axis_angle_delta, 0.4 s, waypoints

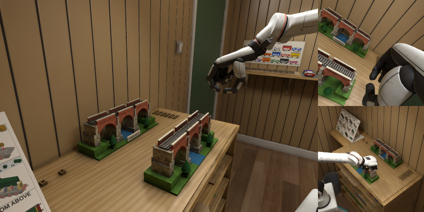R 528 -16 218, 8 7 -99, 95 30 10, 1, tips 24 50 155, 25 83 157, 9 62 105, -14 57 94, -30 55 84. Base. Camera 72 667 417, 74 -59 -32, -62 -79 2

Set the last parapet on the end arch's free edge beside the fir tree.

position: -0.3 -4.1 1.2; rotation: -0.93 0.33 -0.15 3.3; gripper: 0.0; thumb: 0.0 0.0 0.0; index: 0.0 -0.1 0.0; middle: 0.0 0.0 0.1; ring: 0.0 0.0 0.0; little: 0.1 0.0 0.0
base: 0.0 0.0 0.0
